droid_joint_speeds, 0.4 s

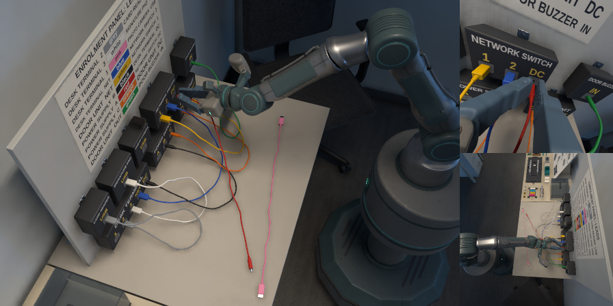R joints -27 29 105 42 -30 145, 738 262 186, 94 10 -34, 13 -99 8, 9. Torso joints 23. Base. Camera 117 1003 1254, 30 -48 -82, -86 -52 -1

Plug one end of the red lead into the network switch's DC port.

[0.01, 0.06, -0.12, 0.10, 0.04, -0.10, 1.00, 0.000, 0.000, 0.000, 0.000]
